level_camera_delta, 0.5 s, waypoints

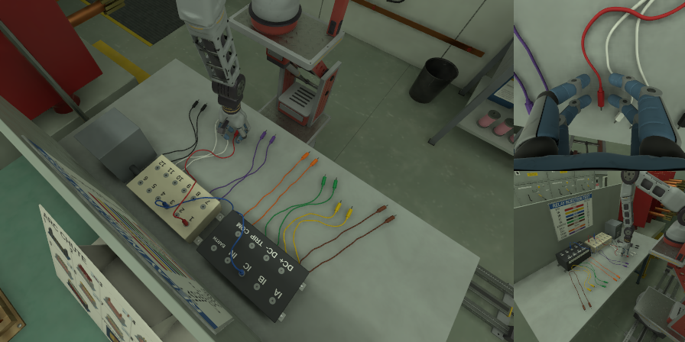R -74 806 562, 0 100 -1, -93 0 38, 26, tips 18 -20 147, 18 22 146, -18 21 147, -18 -21 147. Base. Camera 830, 1 89 45, 100 -1 0

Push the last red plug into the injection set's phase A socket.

R500523500500500500498t500501500i500500501m500500500r500500500
